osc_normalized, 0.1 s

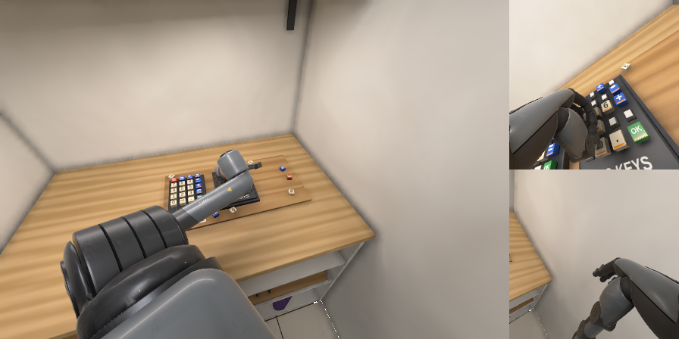R 449 -55 409, 0 1 -100, 100 -1 0, 96, tips 17 -13 122, 29 106 123, 6 107 125, -18 107 121. L 375 537 46, -1 1 -100, -23 -97 0, 0, tips 18 -38 105, 24 -52 106, 6 -44 74, -13 -41 66. Base. Head 50 42. Camera 103 63 607, 48 57 -67, 76 -65 0

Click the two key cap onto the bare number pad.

[0.000, 0.000, 0.000, 0.000, 0.000, 0.000, -1.00, 0.000, 0.000, 0.000, 0.000, 0.000, 0.000, 0.000, 0.000, 0.000, 0.000, 0.000, 0.000, -0.006, 0.000, -0.015, 0.000, 0.000, 0.000, 1.00, 0.000, 0.000, 0.000, -0.001, -0.007, 0.001, 0.000, 0.000, 0.000, 0.000, 0.000, 0.000, 0.000, 0.000, 0.000, 0.000, 0.000]
